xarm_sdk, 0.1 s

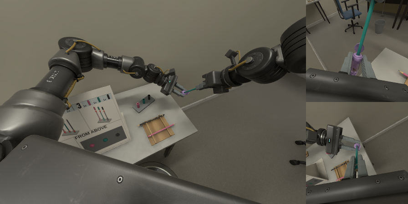R 498 -102 233, 41 42 -81, 42 -87 -24, 6. L 549 -47 131, 1 -88 -47, -92 18 -35, 23. Base. Head 14 52. Camera 123 19 549, 60 15 -78, 25 -97 0
right.set_servo_cartesian([497.8, -102.0, 233.0, -163.8, -32.1, 17.0])
right.set_gripper_position(48)
left.set_servo_cartesian([549.2, -47.5, 131.4, -143.0, -54.2, -132.3])
left.set_gripper_position(181)
base.move(0.0, 0.0, 0.0)
head.move(14.3, 51.6)

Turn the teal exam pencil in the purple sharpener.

right.set_servo_cartesian([499.7, -100.6, 229.6, -149.4, -18.6, -15.9])
right.set_gripper_position(1)
left.set_servo_cartesian([547.6, -50.2, 135.1, -142.3, -54.5, -133.2])
left.set_gripper_position(0)
base.move(0.2, 0.0, 0.0)
